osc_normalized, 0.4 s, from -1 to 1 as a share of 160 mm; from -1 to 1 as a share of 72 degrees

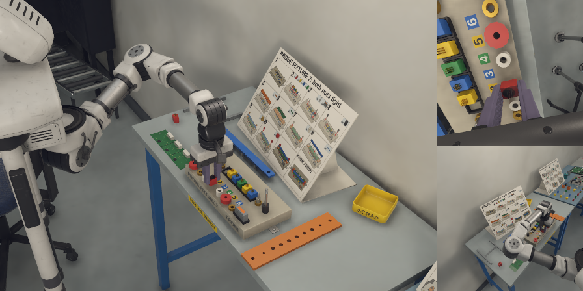R 605 -147 69, 0 0 -100, -99 -16 0, 23. Base. Camera 178 -1259 1097, 30 74 -61, 93 -37 0

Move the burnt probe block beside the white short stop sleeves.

[0.002, 0.000, -0.053, 0.001, 0.002, 0.000, 0.35, 0.000, 0.000, 0.000]
